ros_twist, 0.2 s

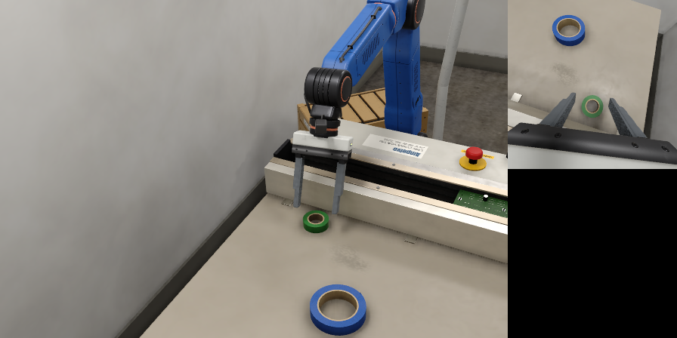R 816 -566 69, 35 -25 -90, -57 -82 1, 80. Camera 1852 -895 955, -80 15 -58, 24 97 -9

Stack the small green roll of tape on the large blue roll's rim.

twist: {linear: {x: -0.017, y: -0.005, z: -0.092}, angular: {x: 0.00, y: 0.00, z: 0.00}}
gripper: {position: 0.080}
